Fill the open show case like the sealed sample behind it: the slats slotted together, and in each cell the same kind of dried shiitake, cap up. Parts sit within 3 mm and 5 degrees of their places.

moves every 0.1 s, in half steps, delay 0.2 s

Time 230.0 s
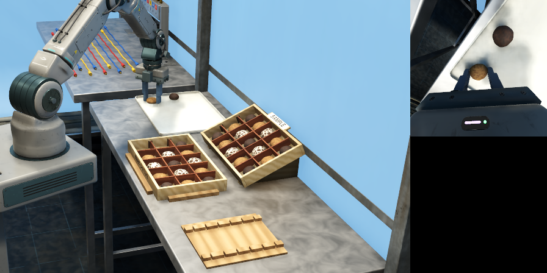C523 R460700795500600500592500460041e433589729

hold
hold
R500486500
R500470500
R500454500
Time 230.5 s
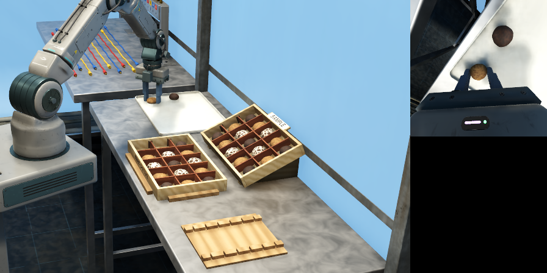C523 R461700795500600500592500460039e433589729

R500448494
R505450470
R511458437e503454446
R515474411
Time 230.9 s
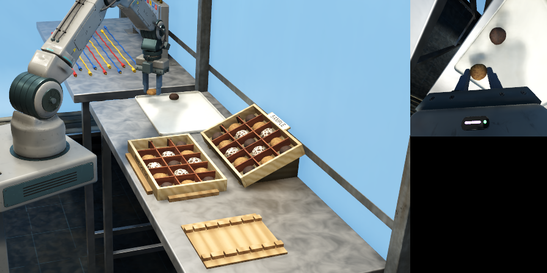C523 R461690794500600500592500460039e432585726

R517492400
R517502397
R517502397499502501500
R517500394
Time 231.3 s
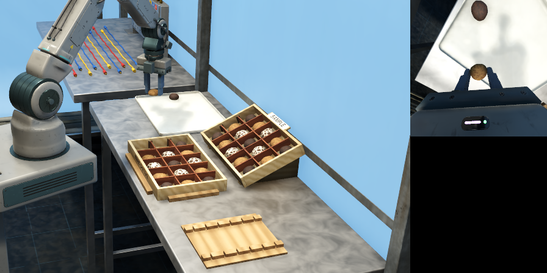C523 R464686775500600500592500460039e432575714

R517500394500502500500
R515500396
R517502397
R518502396
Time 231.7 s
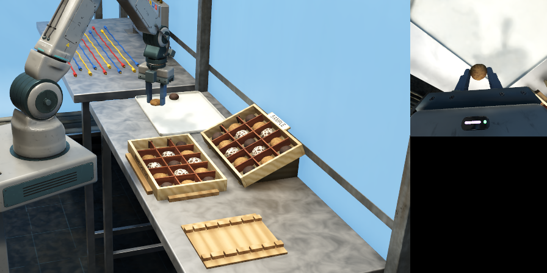C523 R467686753500600501591500459039e431568702

R518502396
R517500394
R518500396
R518502396497502500500
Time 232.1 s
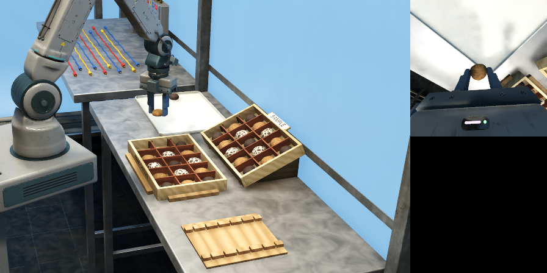C523 R471686732500600501591500459039e429563691

R518502396
R515506396
R516510401500502500500
R512518420
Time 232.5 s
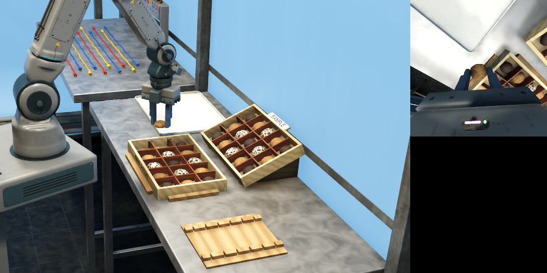C523 R475687710500600500591500458039e428560681

R510522447
R504516474
R502506491
hold
